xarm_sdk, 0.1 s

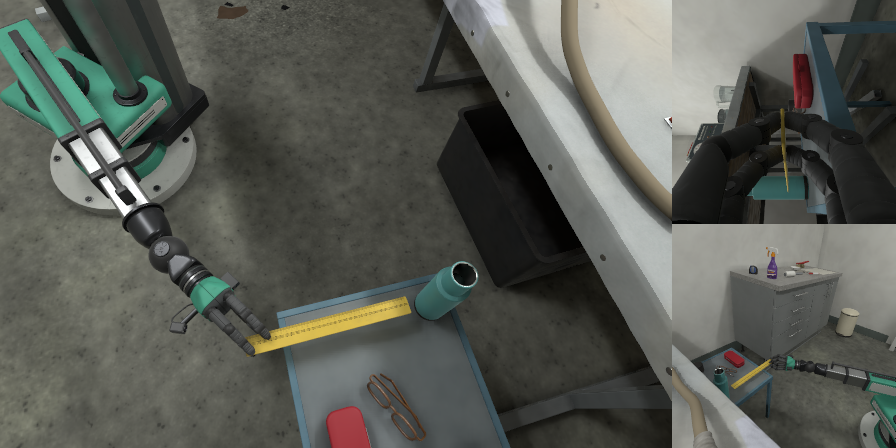R 325 868 482, 19 98 1, 1 1 -100, 0, tips 18 -6 145, 18 6 146, -18 6 146, -18 -6 146. Camera 368 1009 1200, -40 -17 -90, -50 86 6
arm.set_servo_cartesian([325.0, 868.4, 482.2, -89.2, -0.2, -11.2])
arm.set_gripper_position(0)
arm.move_thumb(18.4, -6.4, 145.5)
arm.move_index(18.4, 5.5, 146.0)
arm.move_middle(-18.4, 6.2, 146.0)
arm.move_ring(-18.4, -5.7, 145.9)

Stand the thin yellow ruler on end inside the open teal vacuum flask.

arm.set_servo_cartesian([325.0, 868.5, 506.1, -90.0, -0.2, -11.2])
arm.move_thumb(18.4, 24.3, 124.1)
arm.move_index(18.4, -38.1, 109.6)
arm.move_middle(-18.4, -38.2, 109.4)
arm.move_ring(-18.4, 38.4, 109.5)
